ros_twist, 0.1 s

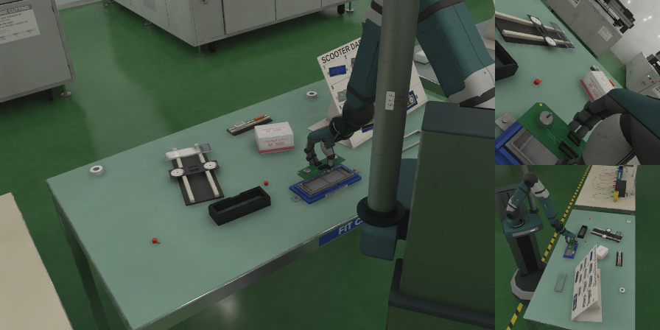R 302 379 75, 2 0 -100, 55 83 1, 41, tips 15 17 124, 24 72 126, 7 73 125. Base. Camera -848 98 871, 76 33 -56, 36 -93 -7

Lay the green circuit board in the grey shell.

twist: {linear: {x: 0.032, y: -0.029, z: -0.081}, angular: {x: 0.00, y: 0.00, z: -0.10}}
gripper: {position: 0.026}
thumb: {thumb_x: 0.000, thumb_y: 0.000, thumb_z: 0.000}
index: {index_x: 0.000, index_y: 0.000, index_z: 0.000}
middle: {middle_x: 0.000, middle_y: 0.000, middle_z: 0.000}
cmd_vel: {linear: {x: 0.000, y: 0.000}, angular: {z: 0.00}}
